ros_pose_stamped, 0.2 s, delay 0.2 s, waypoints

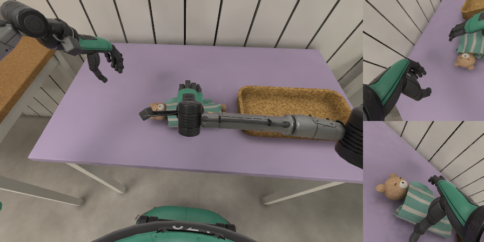R 473 33 30, 21 1 -98, 98 5 21, 96, tips 15 -36 106, 21 129 107, 4 131 108, -13 131 104, -30 124 84. L 515 263 143, -1 0 -100, -84 54 1, 40, tips 15 -19 124, 21 -74 126, 4 -75 126, -12 -75 121, -28 -77 109. Base. Camera 130 7 498, 54 6 -84, 9 -100 -1
right_pose: {position: {x: 0.4726, y: 0.0326, z: 0.0301}, orientation: {x: 0.684, y: 0.721, z: 0.077, w: 0.073}}
right_gripper: {position: 0.0960}
right_thumb: {thumb_x: 0.0148, thumb_y: -0.0360, thumb_z: 0.1063}
right_index: {index_x: 0.0210, index_y: 0.1294, index_z: 0.1067}
right_middle: {middle_x: 0.0041, middle_y: 0.1305, middle_z: 0.1080}
right_ring: {ring_x: -0.0128, ring_y: 0.1311, ring_z: 0.1042}
right_little: {little_x: -0.0304, little_y: 0.1242, little_z: 0.0844}
left_pose: {position: {x: 0.5150, y: 0.2627, z: 0.1426}, orientation: {x: 0.478, y: -0.878, z: -0.003, w: 0.003}}
left_gripper: {position: 0.0403}
left_thumb: {thumb_x: 0.0155, thumb_y: -0.0193, thumb_z: 0.1243}
left_index: {index_x: 0.0212, index_y: -0.0742, index_z: 0.1255}
left_middle: {middle_x: 0.0043, middle_y: -0.0749, middle_z: 0.1255}
left_ring: {ring_x: -0.0122, ring_y: -0.0752, ring_z: 0.1213}
left_little: {little_x: -0.0277, little_y: -0.0769, little_z: 0.1095}
base: {forward: 0.0000, left: 0.0000, turn_left: 0.000}

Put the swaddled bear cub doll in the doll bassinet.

right_pose: {position: {x: 0.4707, y: 0.0285, z: 0.0273}, orientation: {x: 0.684, y: 0.722, z: 0.075, w: 0.077}}
right_thumb: {thumb_x: 0.0148, thumb_y: -0.0300, thumb_z: 0.1123}
right_index: {index_x: 0.0210, index_y: 0.1229, index_z: 0.1127}
right_middle: {middle_x: 0.0041, middle_y: 0.1235, middle_z: 0.1140}
right_ring: {ring_x: -0.0128, ring_y: 0.1241, ring_z: 0.1102}
right_little: {little_x: -0.0289, little_y: 0.1177, little_z: 0.0914}
left_pose: {position: {x: 0.5150, y: 0.2628, z: 0.1429}, orientation: {x: 0.482, y: -0.876, z: -0.003, w: 0.004}}
left_gripper: {position: 0.0408}
left_thumb: {thumb_x: 0.0154, thumb_y: -0.0191, thumb_z: 0.1243}
left_index: {index_x: 0.0209, index_y: -0.0748, index_z: 0.1254}
left_little: {little_x: -0.0279, little_y: -0.0764, little_z: 0.1096}
base: {forward: 0.0006, left: -0.0005, turn_left: 0.000}
